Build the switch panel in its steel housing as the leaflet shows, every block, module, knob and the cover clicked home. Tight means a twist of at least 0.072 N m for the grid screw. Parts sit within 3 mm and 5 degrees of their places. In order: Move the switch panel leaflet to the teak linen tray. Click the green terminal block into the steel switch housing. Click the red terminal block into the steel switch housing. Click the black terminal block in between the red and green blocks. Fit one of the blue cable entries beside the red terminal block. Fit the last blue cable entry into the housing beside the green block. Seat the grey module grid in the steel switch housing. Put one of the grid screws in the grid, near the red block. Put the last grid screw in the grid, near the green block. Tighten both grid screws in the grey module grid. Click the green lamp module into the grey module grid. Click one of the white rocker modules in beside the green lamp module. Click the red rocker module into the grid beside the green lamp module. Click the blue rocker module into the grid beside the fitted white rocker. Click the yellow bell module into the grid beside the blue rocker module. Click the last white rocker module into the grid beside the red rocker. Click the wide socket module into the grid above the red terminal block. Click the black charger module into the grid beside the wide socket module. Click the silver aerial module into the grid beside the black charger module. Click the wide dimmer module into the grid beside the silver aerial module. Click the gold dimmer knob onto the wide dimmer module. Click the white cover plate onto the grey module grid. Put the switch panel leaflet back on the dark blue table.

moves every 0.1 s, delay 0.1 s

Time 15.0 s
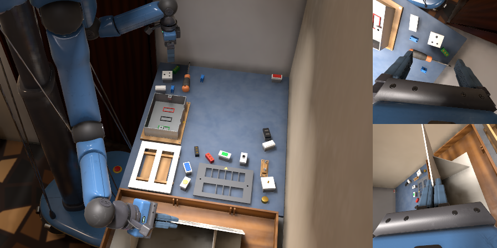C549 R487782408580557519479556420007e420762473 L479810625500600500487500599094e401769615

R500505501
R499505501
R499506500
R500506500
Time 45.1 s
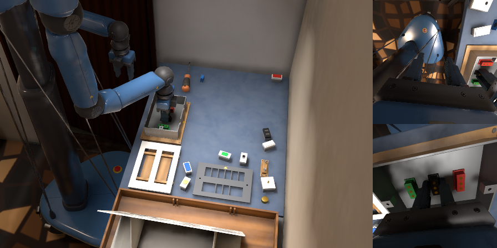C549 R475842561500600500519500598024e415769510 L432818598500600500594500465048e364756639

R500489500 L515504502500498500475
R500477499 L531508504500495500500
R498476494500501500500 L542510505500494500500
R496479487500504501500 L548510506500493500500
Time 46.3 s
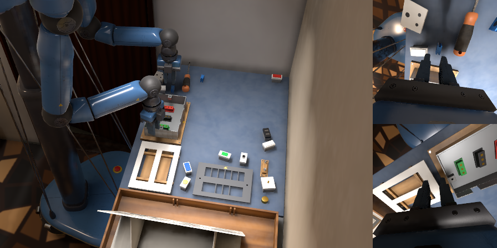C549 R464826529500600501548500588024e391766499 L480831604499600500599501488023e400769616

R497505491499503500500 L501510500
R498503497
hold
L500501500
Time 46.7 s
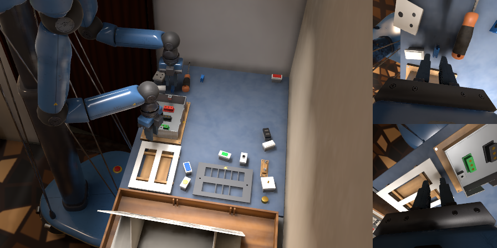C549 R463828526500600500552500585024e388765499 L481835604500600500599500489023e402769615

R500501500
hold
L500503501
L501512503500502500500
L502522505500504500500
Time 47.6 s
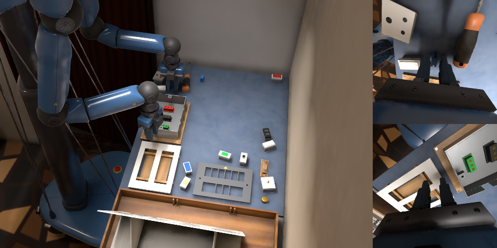C549 R463828526500600500552500585024e388765499 L482842605500600500599500485023e404769615

hold
hold
L500501500500500500477
hold
hold
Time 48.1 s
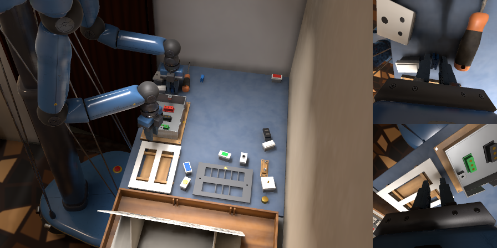C549 R463828526500600500552500585024e388765499 L481845605500600500599500485023e404769615

hold
hold
hold
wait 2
L500487500
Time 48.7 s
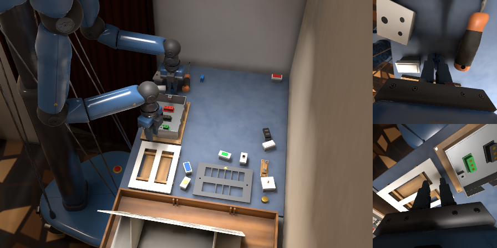C549 R463828526500600500552500585024e388765499 L481845605500600500599500485011e404769615

L500473498
L503469488500501500500
L508469477
L513470464
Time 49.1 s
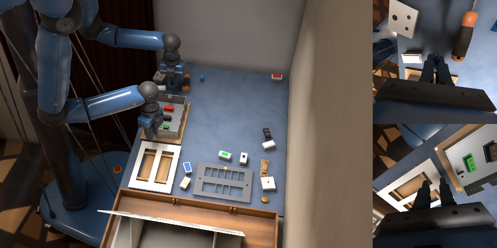C549 R463828526500600500552500585024e388765499 L482835603500600500599500484011e403769615

L516473453499501501500
L519483447
L519493446500501500500
L515501453
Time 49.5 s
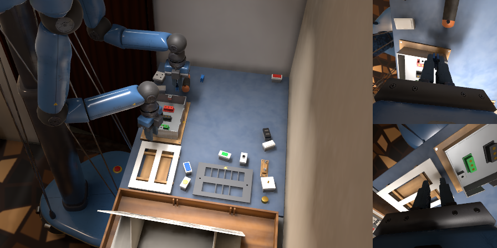C549 R463828526500600500552500585024e388765499 L488824584500600500599500483011e413768611

L511506464499501500500
L506512480499501500500
L502515493
L500511499
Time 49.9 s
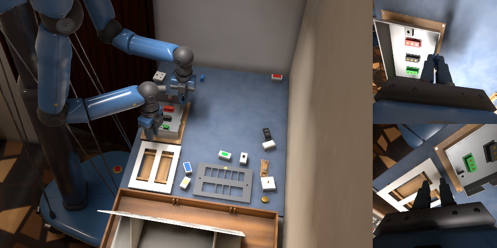C549 R463828526500600500552500585024e388765499 L493825568500600500598500482011e423766605

hold
hold
L500502500
hold
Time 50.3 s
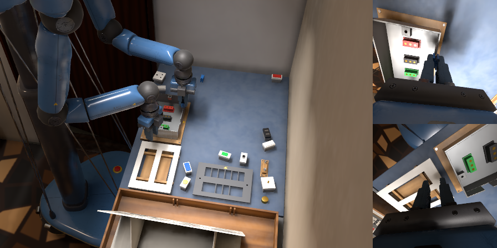C549 R463828526500600500552500585024e388765499 L493828568500600500598500482011e423766605

hold
hold
L501502500
L501504499
L501505499
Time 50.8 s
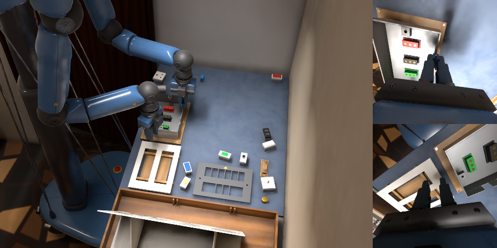C549 R463828526500600500552500585024e388765499 L493829568500600500598500481011e423766605

L500506500
L500507500
L500507500
L500506500
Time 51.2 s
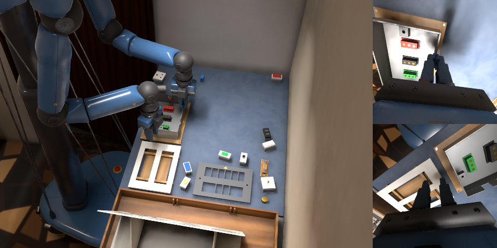C549 R463828526500600500552500585024e388765499 L493831568500600500598500481011e423766605

L500506500
L500506500
L500506500
L500506500
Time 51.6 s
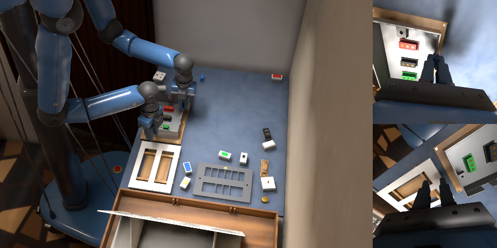C549 R463828526500600500552500585024e388765499 L493833568500600500598500482011e423766605

L500506500
L500506500
L500506500
L500506500
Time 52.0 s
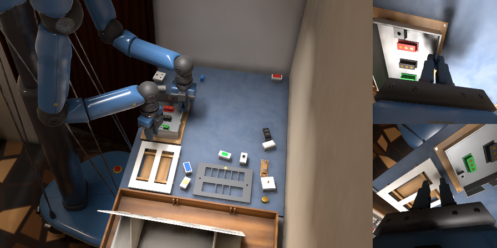C549 R463828526500600500552500585024e388765499 L493835568500600500598500482011e424766604

L500507500
L500501500
hold
hold
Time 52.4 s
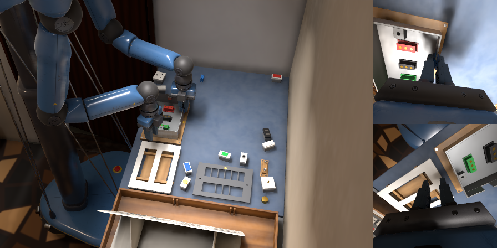C549 R463828526500600500552500585024e388765499 L493835568500600500598500482011e424766604

hold
hold
hold
L500501500500500500510
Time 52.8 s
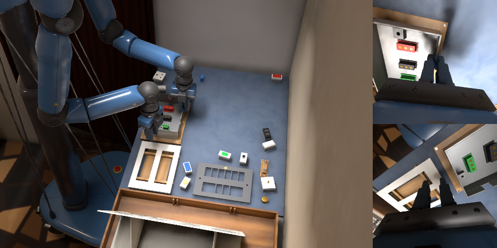C549 R463828526500600500552500585024e388765499 L494836568500600500598500482011e424766604

L500501500500500500508
hold
hold
hold
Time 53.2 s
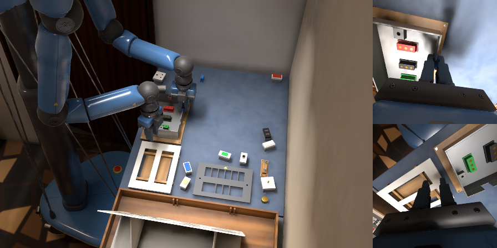C549 R463828526500600500552500585024e388765499 L493836568500600500598500482014e423766604

hold
hold
hold
R486493495 L500490500
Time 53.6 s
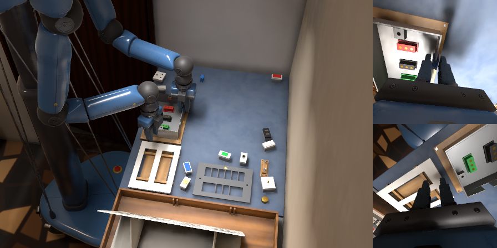C549 R463828526500600500552500585024e388765499 L493835568500600500598500482019e423766604

R471486489 L501480503500500500504
R464483487 L505480514500499500500
R464483487 L510486527500498500500
R472486490 L516492541500496500500
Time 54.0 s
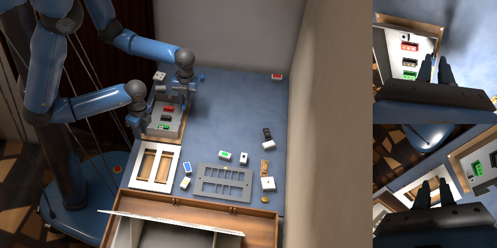C549 R451822521500600500552500585024e377761496 L495828572500600500598500483021e423766606

R482491494 L520497551500496500500
R492497498 L522501554500496500500
L522503554501495500500
L522505554501495500500
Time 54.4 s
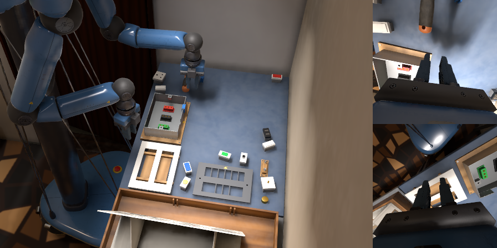C549 R444818519500600500552500585024e368757492 L504826594500600499599500489023e425766610

R500501499 L521508553500496500500
L518511546500496500500
L513513536501497500500
L509515522
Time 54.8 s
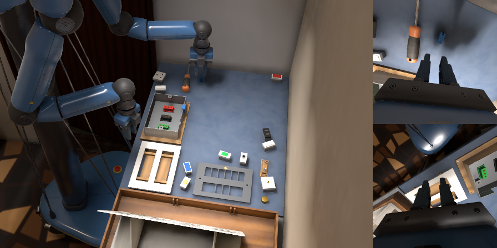C549 R444818519500600500552500585024e368757493 L513830615500600499600500495023e432764615

L505516510501499499500
L501511502
L500504500
hold
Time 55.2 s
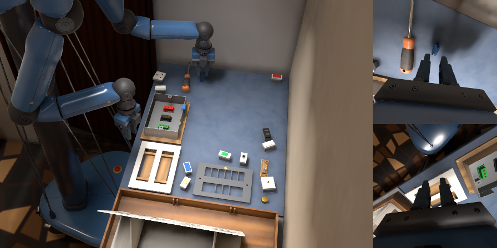C549 R444818519500600500552500585024e368757493 L514835619500600500600500496023e436763616

hold
hold
L500507502500506500500
L500513503500512500500
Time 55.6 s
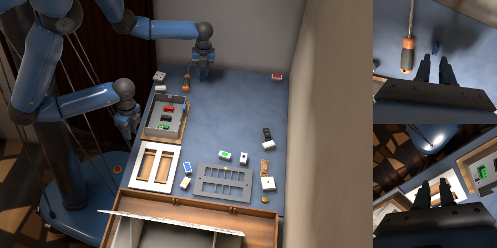C549 R444818519500600500552500585024e368757493 L514835619500600500600500495023e435763616

L500514504500513500500
L500514504500512500500
L500515502500508500500
L500515500
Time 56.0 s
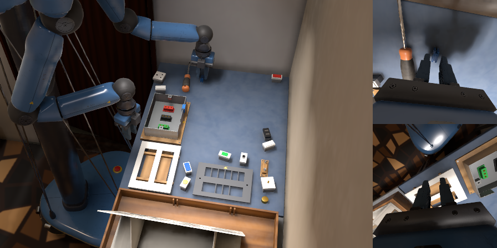C549 R444818519500600500552500585024e368757493 L514840621500600500598500478023e437762617

L500512500
L500508500
hold
hold
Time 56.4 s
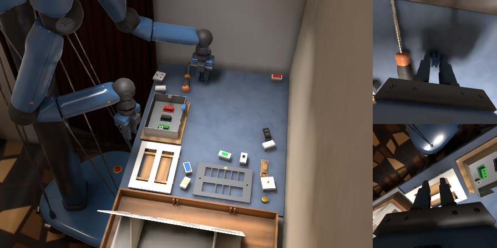C549 R444818519500600500552500585024e368757493 L514845621500600500597500476023e438762617

L500501500500500500477
L500502500
hold
hold
hold
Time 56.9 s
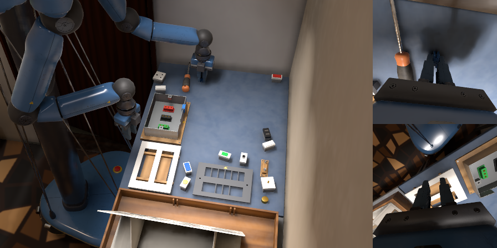C549 R444818519500600500552500585024e368757493 L514845621500600500597500476012e439762617

hold
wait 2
L499491497
L498482491
L493479476
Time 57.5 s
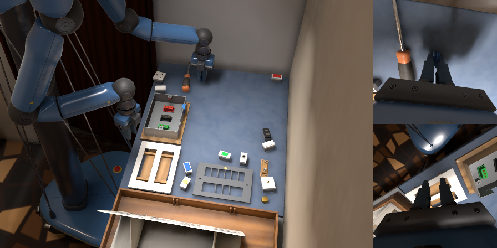C549 R444818519500600500552500585024e368757493 L514842620500600500597500476011e438762617

L489479462500499500500
L486480453
L486481449499499501500
L485484448499498501500
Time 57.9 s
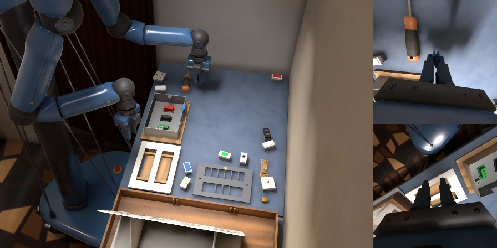C549 R444818519500600500552500585024e369757493 L509832603501600500597499477011e430765613

L484486448
L484489447
L483490447500499501500
L482492447500498500500
